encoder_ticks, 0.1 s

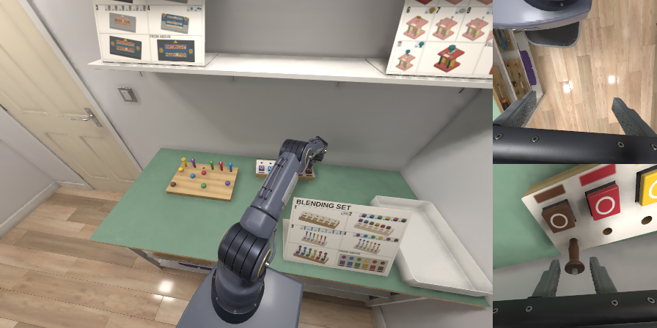R joints 100 56 -10 41 30 39 -31, -72 -900 896, 2 -47 -88, 100 5 0, 42. L joints -7 -8 7 127 -20 67 23, 277 208 1109, 0 0 -100, 0 100 0, 110. Torso joints 590. Base. Head -67 46. Camera 2 -77 1606, 27 -64 -72, -92 -39 0
3187,2681,1937,2513,2389,2494,1693,42,1966,1956,2125,3496,1820,2812,2308,110,590,0,0,2048,1285,2568

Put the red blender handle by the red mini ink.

3187,2670,1935,2517,2388,2502,1696,42,1966,1956,2125,3496,1820,2811,2307,110,590,0,0,2048,1286,2567
